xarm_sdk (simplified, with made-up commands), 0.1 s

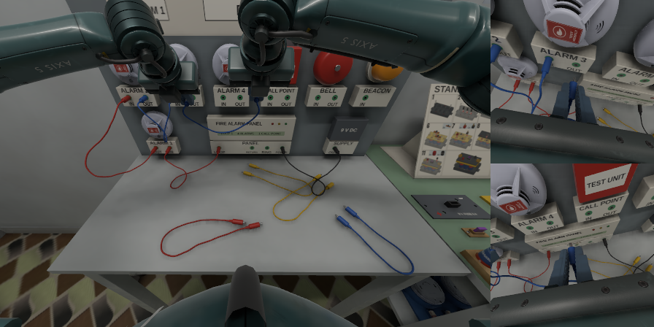R 526 -26 280, 70 0 -71, -1 -100 -1, 12. L 567 156 254, 71 1 -71, 0 -100 -1, 12. Base. Head 0 40. Camera 115 0 413, 77 0 -64, 0 -100 0
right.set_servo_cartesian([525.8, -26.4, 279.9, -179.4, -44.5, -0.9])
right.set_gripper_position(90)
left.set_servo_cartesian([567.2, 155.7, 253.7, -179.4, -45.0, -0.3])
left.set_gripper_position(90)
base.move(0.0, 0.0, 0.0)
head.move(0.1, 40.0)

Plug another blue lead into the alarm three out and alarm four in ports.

right.set_servo_cartesian([530.6, -26.1, 277.6, -179.3, -44.7, -0.8])
right.set_gripper_position(44)
left.set_servo_cartesian([572.2, 155.7, 250.8, -179.4, -45.3, -0.5])
left.set_gripper_position(3)
base.move(-0.1, 0.1, 0.0)
